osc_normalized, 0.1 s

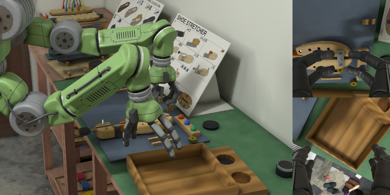R 402 -351 143, 23 -1 -97, 50 -86 12, 126, tips 18 -74 147, 18 74 147, -18 74 147, -18 -74 147. L 588 -35 82, 0 -1 -100, 100 -10 0, 25, tips 18 21 130, 18 -20 129, -18 -20 130, -18 20 129. Base. Camera -99 -1367 816, 39 82 -43, 91 -42 2

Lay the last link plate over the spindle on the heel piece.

[0.000, 0.000, 0.000, 0.000, 0.000, 0.000, -1.00, 0.000, 0.000, 0.000, 0.000, 0.000, 0.000, 0.000, 0.000, 0.000, 0.000, 0.000, 0.000, 0.024, 0.144, -0.015, 0.001, -0.003, -0.164, 0.56, 0.000, 0.000, 0.000, 0.000, 0.000, 0.000, 0.000, 0.000, 0.000, 0.000, 0.000, 0.000, 0.000, 0.000, 0.000]
